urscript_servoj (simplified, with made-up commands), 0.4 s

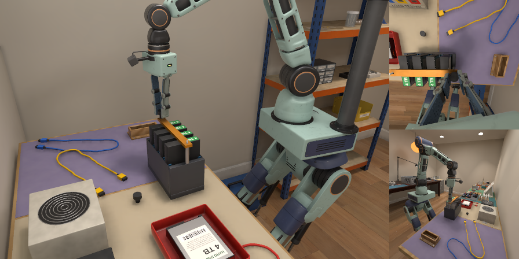R joints 15 19 12 98 -4 64 153, 503 -49 207, 0 0 -100, 41 -91 0, 23. Torso joints 311. Base. Camera 696 808 569, -30 -84 -44, -94 33 1
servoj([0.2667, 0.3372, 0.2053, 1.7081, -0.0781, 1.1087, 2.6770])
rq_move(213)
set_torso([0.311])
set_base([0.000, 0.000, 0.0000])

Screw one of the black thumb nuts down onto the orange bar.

servoj([0.2637, 0.3359, 0.2051, 1.7099, -0.0873, 1.1057, 2.6756])
rq_move(193)
set_base([0.000, 0.000, -0.0001])
